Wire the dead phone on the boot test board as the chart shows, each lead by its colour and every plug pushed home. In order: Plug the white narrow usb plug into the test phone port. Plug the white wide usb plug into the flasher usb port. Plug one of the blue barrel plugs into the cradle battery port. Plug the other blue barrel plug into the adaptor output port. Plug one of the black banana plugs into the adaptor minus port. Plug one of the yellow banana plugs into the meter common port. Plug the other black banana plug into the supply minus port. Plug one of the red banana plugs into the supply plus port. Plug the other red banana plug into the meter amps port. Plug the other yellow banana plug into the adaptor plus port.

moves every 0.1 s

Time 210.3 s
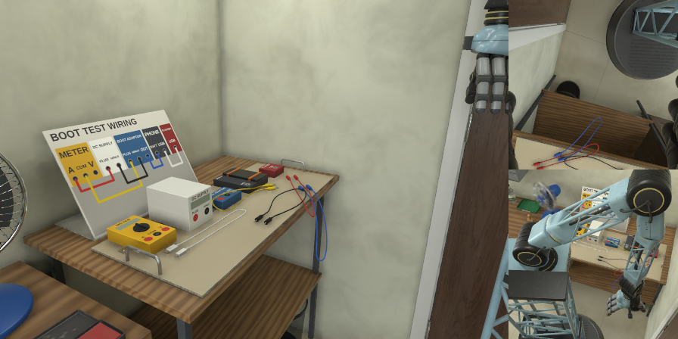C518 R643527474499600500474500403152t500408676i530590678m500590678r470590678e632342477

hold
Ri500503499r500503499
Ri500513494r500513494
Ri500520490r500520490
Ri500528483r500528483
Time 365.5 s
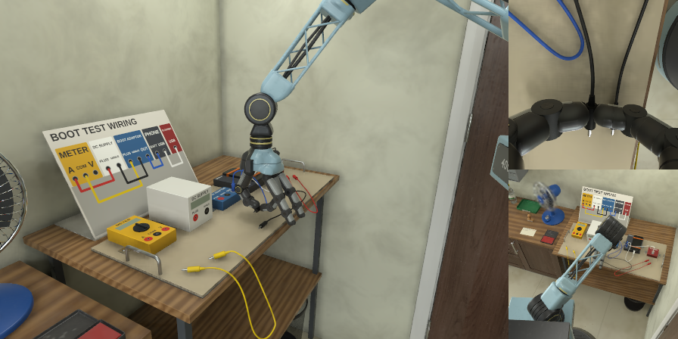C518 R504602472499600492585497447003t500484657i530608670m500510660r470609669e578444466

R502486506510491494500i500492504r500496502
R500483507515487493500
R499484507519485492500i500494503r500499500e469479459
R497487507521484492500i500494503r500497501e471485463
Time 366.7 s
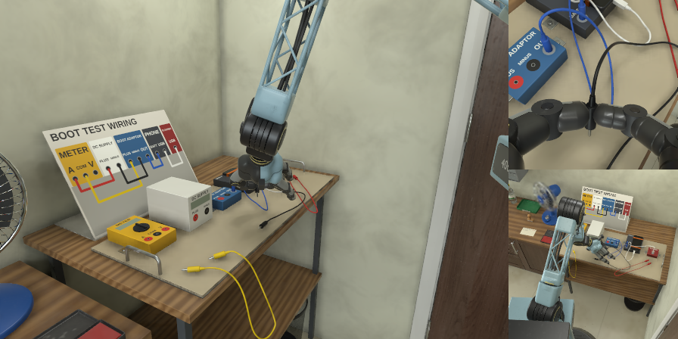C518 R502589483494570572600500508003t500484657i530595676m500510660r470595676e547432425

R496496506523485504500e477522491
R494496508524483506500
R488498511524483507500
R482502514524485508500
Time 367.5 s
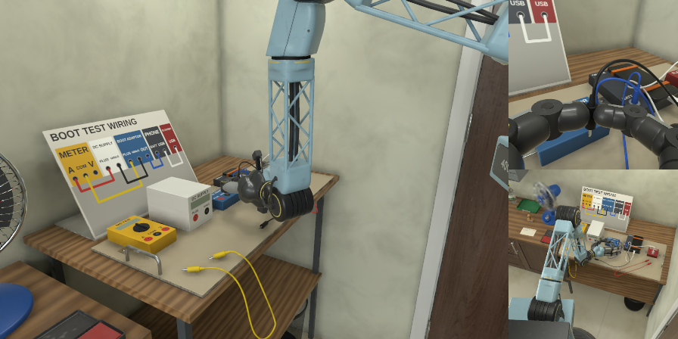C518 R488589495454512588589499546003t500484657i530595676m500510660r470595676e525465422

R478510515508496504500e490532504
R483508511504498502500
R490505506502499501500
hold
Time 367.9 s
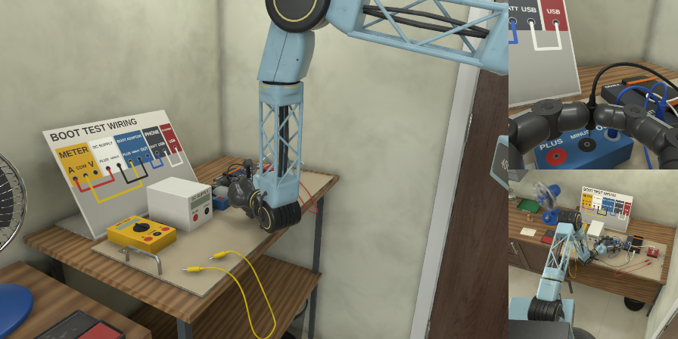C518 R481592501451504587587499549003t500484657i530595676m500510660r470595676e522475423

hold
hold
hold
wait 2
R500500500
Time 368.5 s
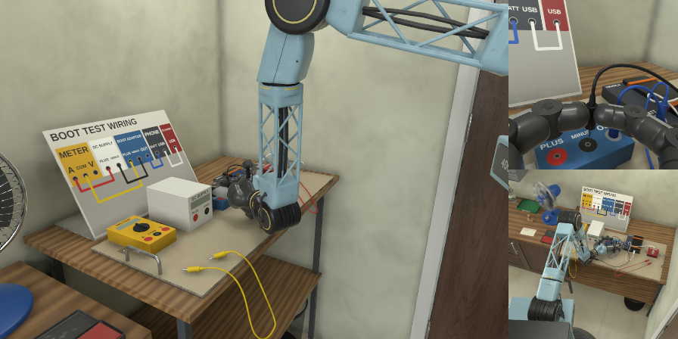C518 R481593501451503587587498550003t500484657i530595676m500510660r470595676e522475423

R499502500
R499503500
R499503500500501499500
R500503500
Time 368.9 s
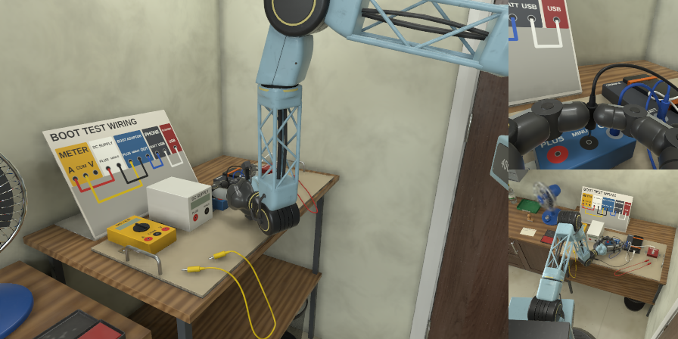C518 R480594501451504587587498549003t500484657i530595676m500510660r470595676e522476423

R500504500
R500504501
R500503500
R500503500
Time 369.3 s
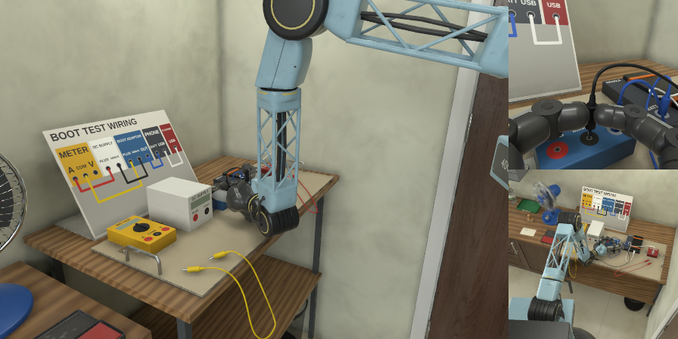C518 R480596501451504587587498549003t500484657i530595676m500510660r470595676e522478423

R500503500
R500503500
R500504500
hold
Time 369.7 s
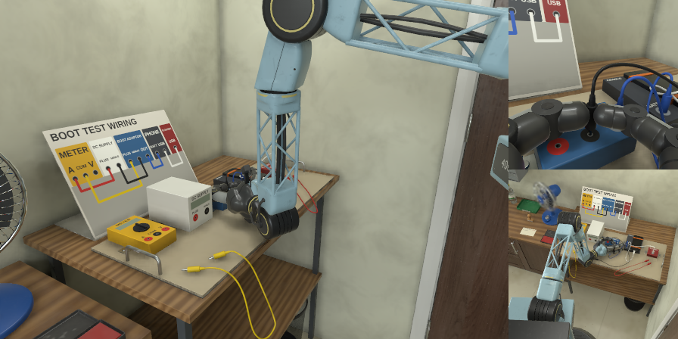C518 R480597501451504587587498549003t500484657i530595676m500510660r470595676e521479423

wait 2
R500502500
hold
R500503501
R500504501
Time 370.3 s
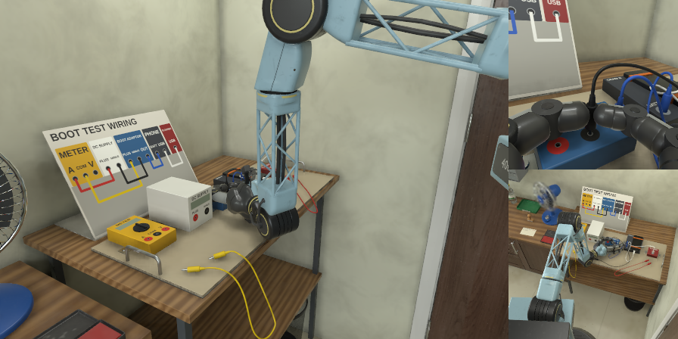C518 R480597501451504587587498549003t500484657i530595676m500510660r470595676e521479423

R500504500
R500503500
hold
R500503501
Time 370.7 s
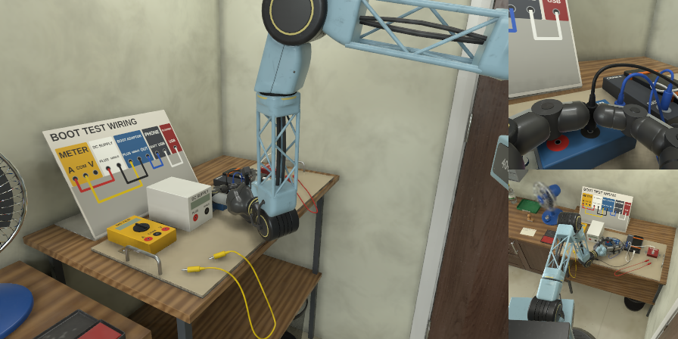C518 R480598501451504587587498549003t500484657i530595676m500510660r470595676e521480423

hold
hold
hold
R500504501498500501500e503501507
R500505501498500502500e503503508
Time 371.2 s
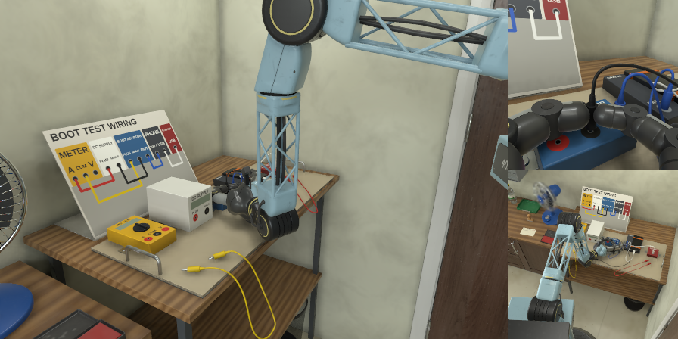C518 R480598501451504587587499549003t500484657i530595676m500510660r470595676e521480424

R500506501e500504502
R500507500e499506501
R500507500e499506501
R500508501
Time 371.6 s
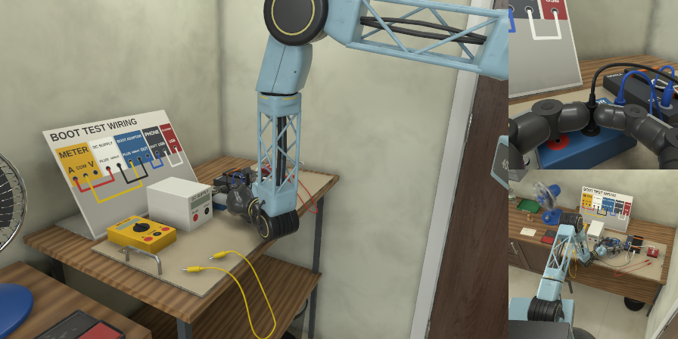C518 R480599501451505587587500549003t500484657i530595676m500510660r470595676e522480424

R500508500
R500507500
R500508501
hold
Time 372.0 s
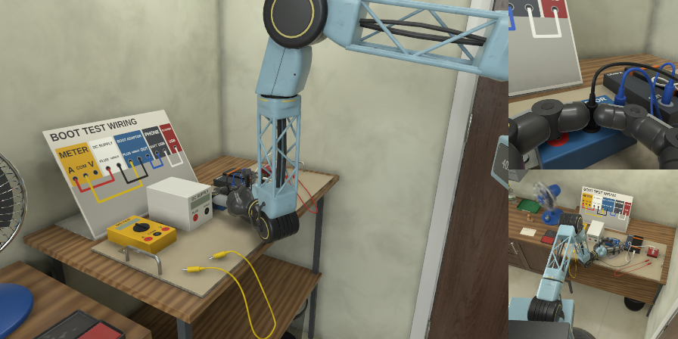C518 R480599501451504587587501549003t500484657i530595676m500511660r470595676e521482424

hold
R500505501t500512493i500503499m500479486r500502499
R500502501t500504497i500514492m500491493r500514492
R500501501t500495500i500523486m500506499r500522487
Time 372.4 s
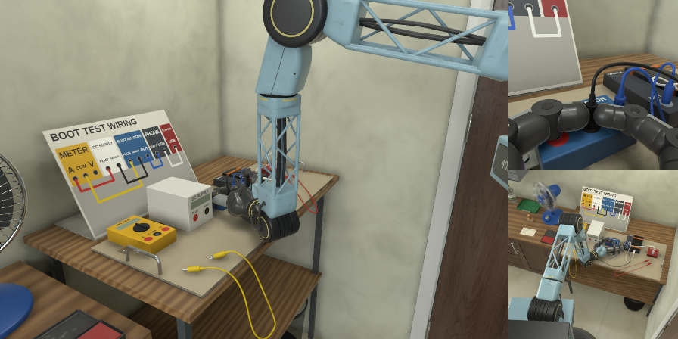C518 R480599501451505587587500549003t500484657i530599675m500511660r470599675e521481424

Rt500492501i500519488m500511500
Rt500491501i500516489m500512501r500516489
R502499499i500510492r500510491
R512494492499499500500t500497500i500507494m500503500
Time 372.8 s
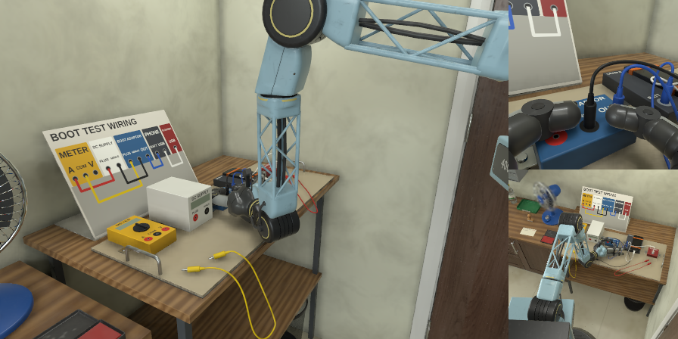C518 R481599500451505587587500549023t500476657i530623659m500522660r470622659e521481424

R522488483497499499500r500504496
R528480473493502496500t500501500i500503497m500499500e500461473
R527475467488505493500t500501501e499445449
R516477464485511492500e504441445
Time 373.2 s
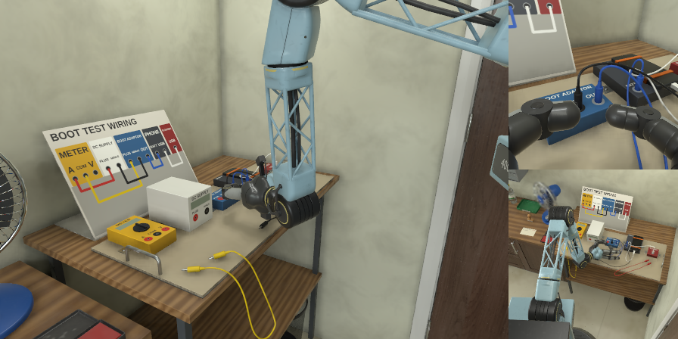C518 R492591488455520587589500546022t500476658i530622659m500522660r470625657e522465412

R506484466483517492500
R498491468482520493500e522450490
R495494470483520495500e526460513
R493495472483519496500e522470512
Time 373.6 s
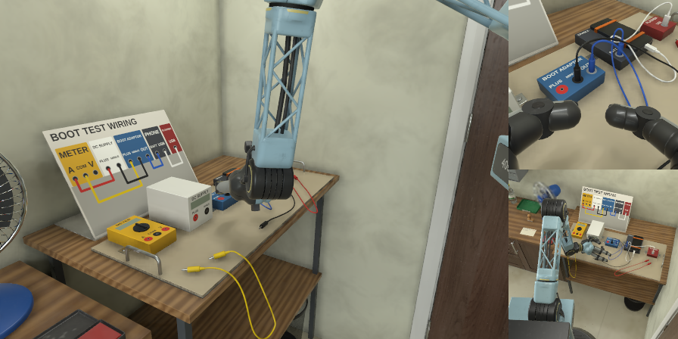C518 R493588476479542588597501523022t500476658i530622659m500521660r470625657e529445406

R492496473482519497500e518475505
R492495471481519498500e516480506
R492496470480520499500
R492496470480521501500
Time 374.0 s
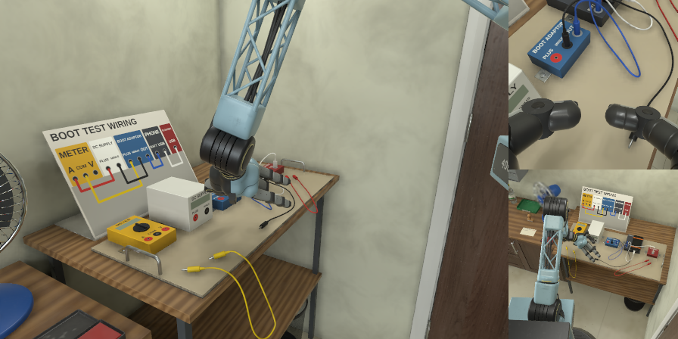C518 R490586463504564577600501494022t500476658i530622659m500521660r470625657e536436409

R492496469480522503500
R492497468480522504500
R491500469480522506500e513499527
R489503469481523507500
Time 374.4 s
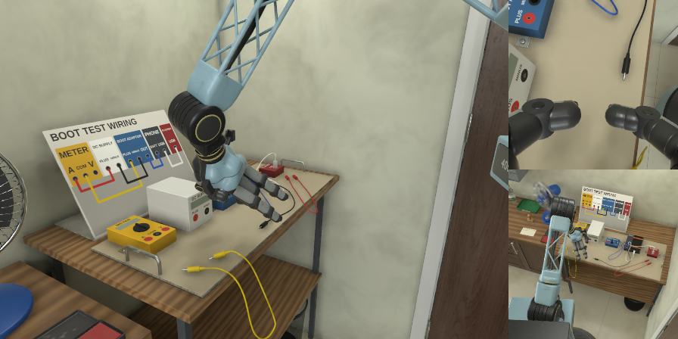C518 R486586446521585548591501458022t500476658i530622659m500521660r470625657e541434416

R488506469483524508500
R486509468485525509500
R484511467486525510500
R483512468487525511500
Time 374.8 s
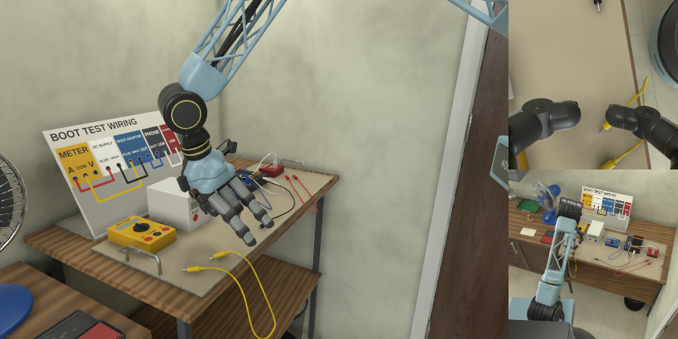C518 R480590432521595521569501428022t500476658i530622659m500521660r470625657e543437423

R485512468488525512500
R485512468489524512500
R487512471491522512500
R488514475493520511500
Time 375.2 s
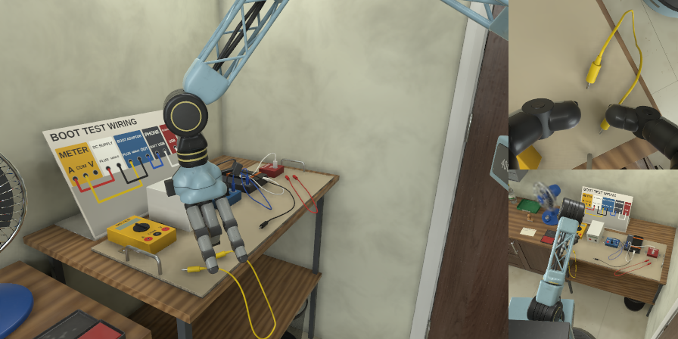C518 R474595418509600503540499408022t500476658i530622659m500521660r470625657e543438426

R490516478496518509500
R491519482497516507500
R492519486498512505500
R495517491499509503500
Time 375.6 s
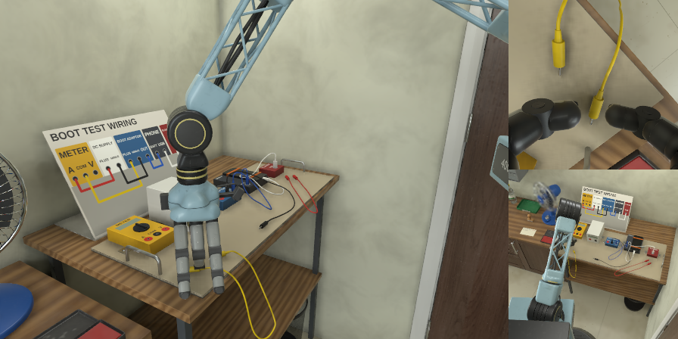C518 R470603411501600499519499402022t500476658i530622659m500521660r470625657e539441423

R498510495
hold
hold
hold
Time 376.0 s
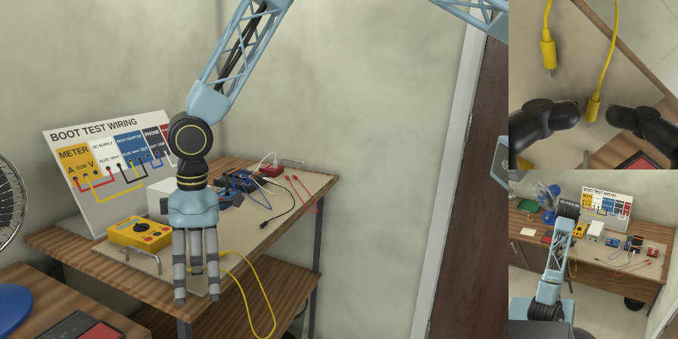C518 R469605410500600498517499401022t500476658i530622659m500521660r470625657e538442422

R500503499499502499500
R500506498499503498500
R499508499
R499507499
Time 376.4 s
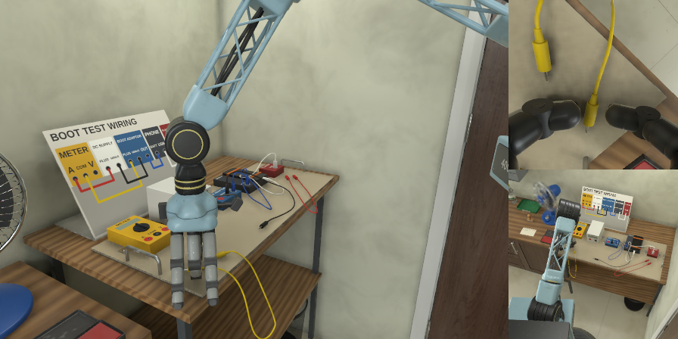C518 R469607410502600498514497401022t500476658i530622659m500521660r470625657e536444422

R500505500
hold
R500501500
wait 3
R501499501t500503500i500503497m500497500
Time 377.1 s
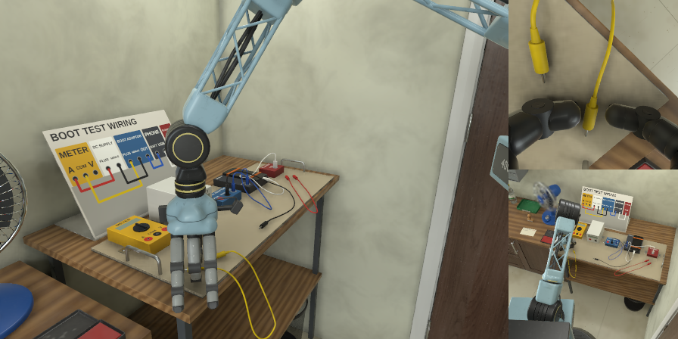C518 R469608409502600498514497401022t500476658i530622659m500521660r470625657e536445422

Rt500505500m500495500
R501499500
Rt500504500i500503497m500495500
Rt500503500m500495500
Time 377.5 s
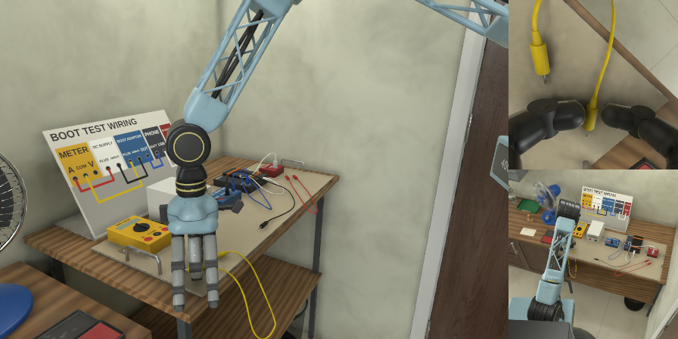C518 R470608410502600498514497401012t500481658i530621660m500517660r470625657e536445422

Rt500503500m500495500
R500497500t500504499m500495500
R500494500t500504499m500495500
R500491500t500502498m500496498r500500501
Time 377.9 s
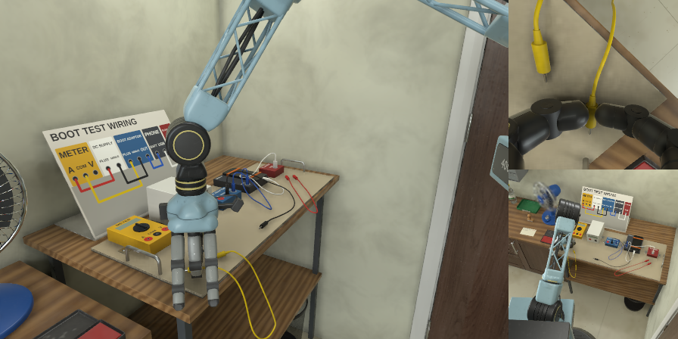C518 R470607410502600498514497401004t500484658i530621660m500512661r470625657e537444422

R500489500t500502498i500501499m500495497r500497503
R500486500t500504497i500499500m500492495r500495505
R500486500t500505498i500499501r500493506
R500491500t500506497i500499500m500492495r500494505
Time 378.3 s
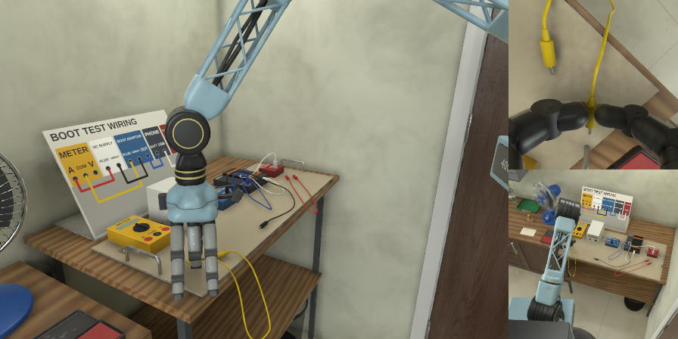C518 R470601410501600498514498401004t500483658i530617664m500511660r470621660e539440422

Ri500501499m500491495
R500500500t500507496m500490494r500496503
Ri500495504m500489494r500496503
hold
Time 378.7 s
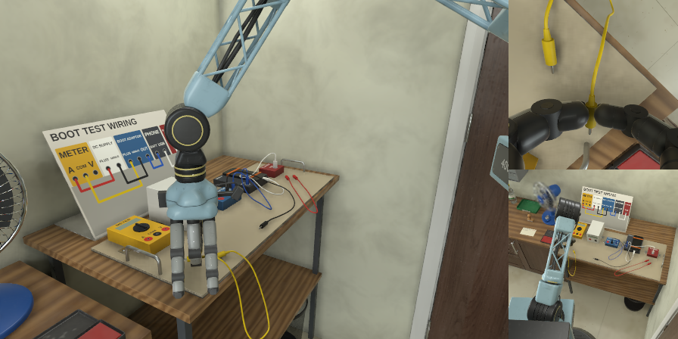C518 R470601410502600498514497401004t500484658i530618663m500511660r470616664e539440422

Rt500508495m500488493r500496503
hold
Rt500509495m500486492r500497502
hold
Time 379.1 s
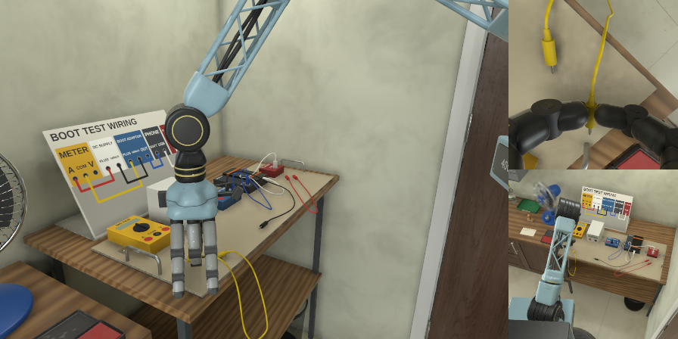C518 R470601410502600498514497401004t500484658i530612667m500511660r470612667e539440422

Rt500510494i500498501m500485491r500498501
Rt500511494m500484491r500497502
Rt500511493i500497502r500496502
Rt500512493i500496502m500483490r500496502
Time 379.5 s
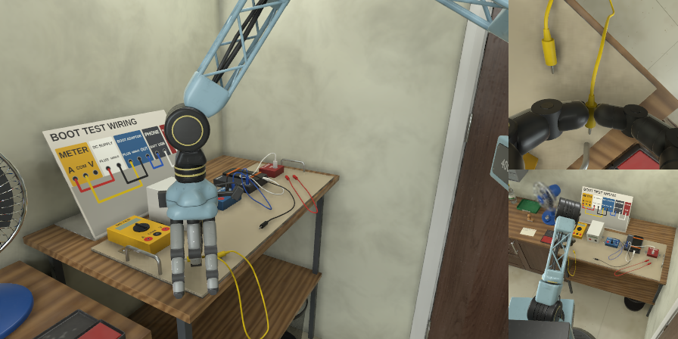C518 R470601410502600498514497401004t500484659i530610668m500511660r470608669e539440422

Ri500495503m500482489r500496502
Rt500513492r500495503
Ri500495503m500481488
Ri500495502m500480487r500496502
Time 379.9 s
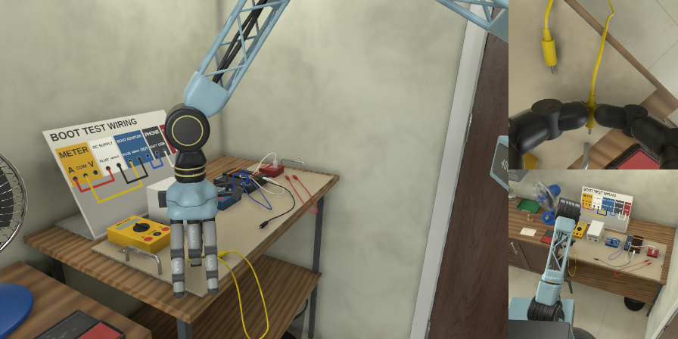C518 R470601410502600498514497401004t500484659i530605671m500511660r470603673e539440422

Rt500514491i500496502r500496502
Ri500496502m500479487
Rt500515490i500496502m500478486r500497501
hold
Rt500516490i500496502m500477485r500497501
hold
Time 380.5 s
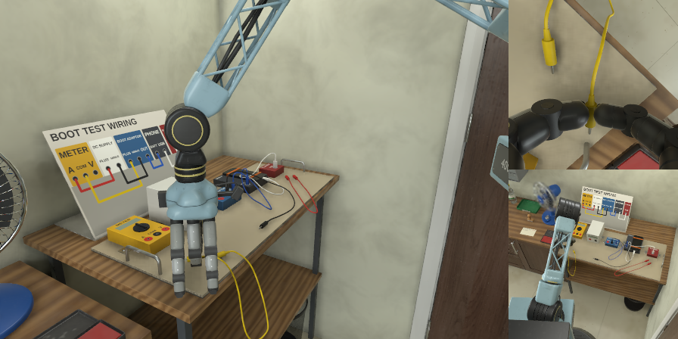C518 R470601410502600498514497401004t500484659i530597675m500511660r470597675e539440422

Ri500507496r500506497
Ri500514492r500514492
Ri500514492r500514492
Ri500513491r500513492
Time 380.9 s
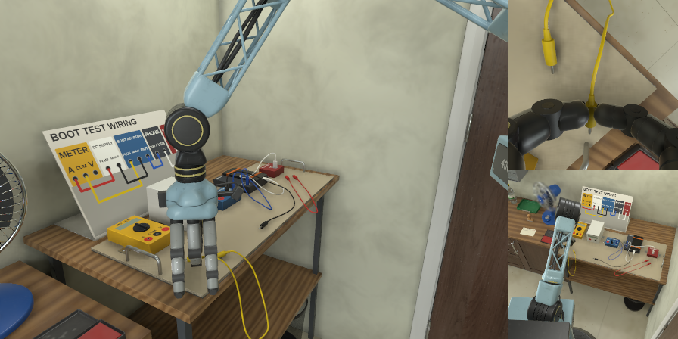C518 R470601410502600498514497401003t500484659i530608669m500511661r470607669e539440422

Ri500513491r500513491
Ri500512491r500511492
Rr500509493
Ri500507494r500507495
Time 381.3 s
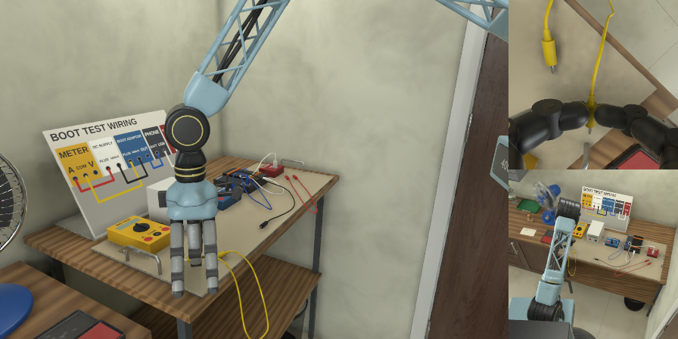C518 R470601410502600498514497401003t500484659i530621660m500511661r470621660e539440422

hold
hold
R498491502501494496500
R495483504502487492500
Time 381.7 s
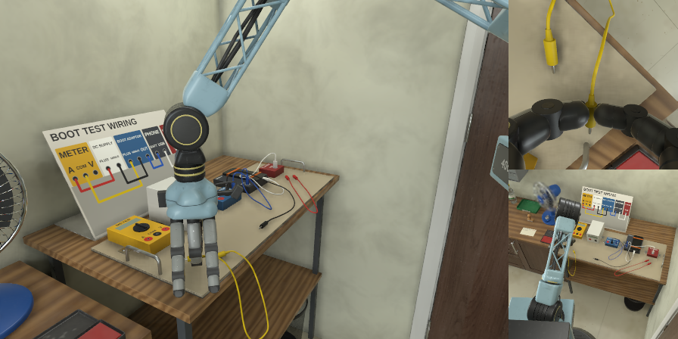C518 R469599410504600498518498402003t500484659i530626656m500511661r470625656e539440422

R492478505504482488500
R491478506505479486500
R491478506507477486500
R491479506509476486500
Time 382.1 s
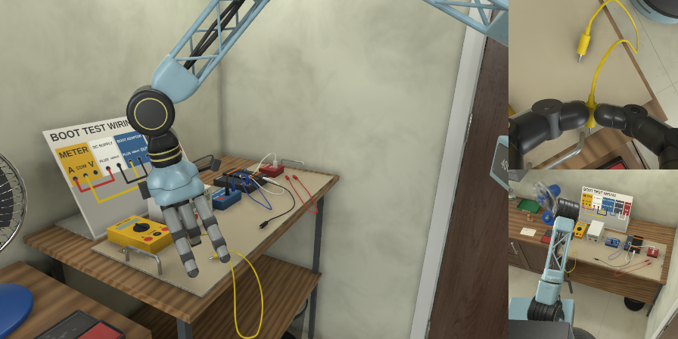C518 R467591413519598506542498409003t500484659i530626656m500511661r470625656e536443419

R490484505511475486500
R490491505512475487500
R491497505514475488500
R492499506515475489500
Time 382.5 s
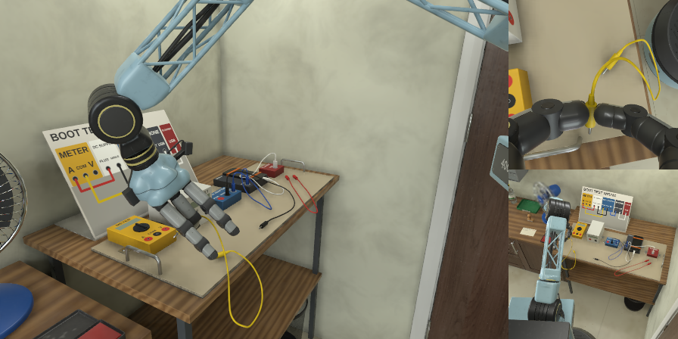C518 R463585416531589534576499435003t500484659i530626656m500511660r470625656e528448408

R492500505515475491500
R492500505516475493500
R493500505517475494500e491504469
R494500505517474496500
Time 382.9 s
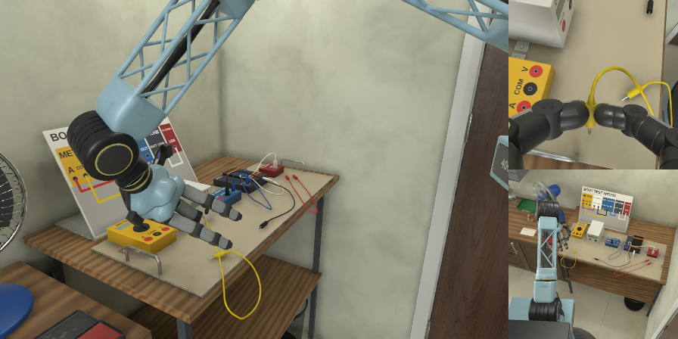C518 R460585419522575562594499467003t500484659i530626656m500511660r470625656e524450395

R494501506518474498500
R495500506518475499500
R494501505517475500500
R494501506517474502500
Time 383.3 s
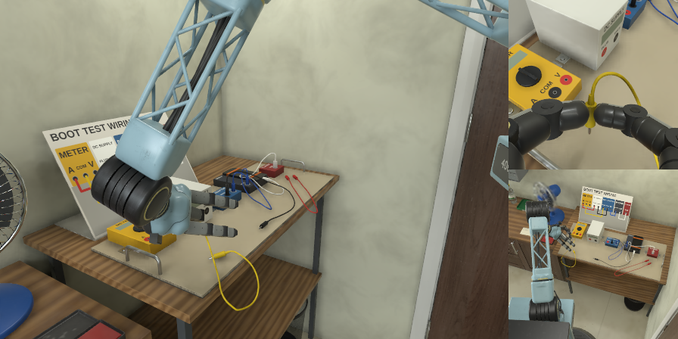C518 R457586423496556582600500504003t500484659i530626656m500511660r470625657e522450382

R496501507517474504500e497504474
R496501507516475505500e496508478
R495502508516475507500e494512481
R496502507515475508500e492516485
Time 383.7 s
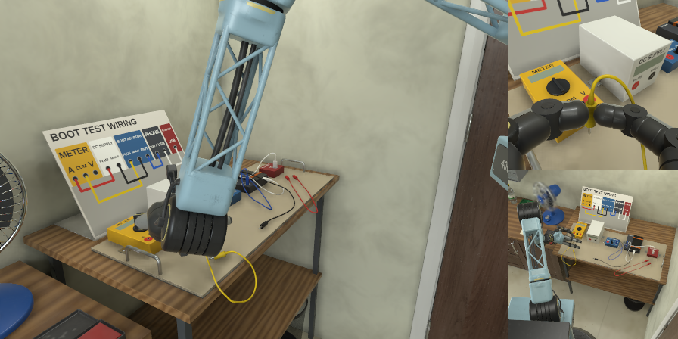C518 R454586427461534586591501541003t500484659i530626656m500511660r470625657e520453373

R496503507513477508500
R494504509510480508500
R490507511508483507500
R487509514506486506500
